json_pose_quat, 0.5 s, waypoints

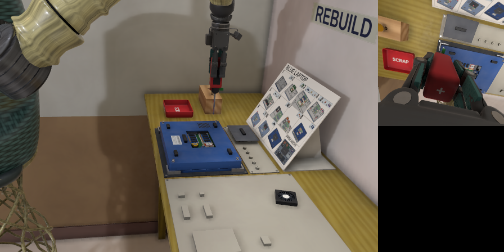R 809 -175 235, 0 -1 -100, -65 -76 0, 41. Camera -240 -1053 607, 66 63 -40, 71 -71 5
{"arm": {"position": [0.809, -0.175, 0.235], "rotation": [0.003, 0.939, -0.345, 0.001], "gripper": 0.041}}

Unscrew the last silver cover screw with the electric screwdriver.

{"arm": {"position": [0.858, -0.083, 0.285], "rotation": [0.006, 0.938, -0.346, -0.001], "gripper": 0.032}}
